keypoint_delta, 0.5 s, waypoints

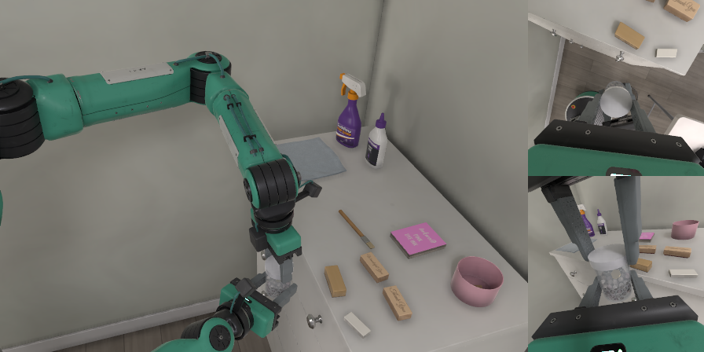R 30 699 558, 61 22 76, 78 0 -63, 51. L 26 639 554, 7 100 4, 45 0 -90, 55. Camera 1715, 0 61 79, 100 0 0

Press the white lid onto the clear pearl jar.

R499500499509499495494498507 L500497500495500508504501490
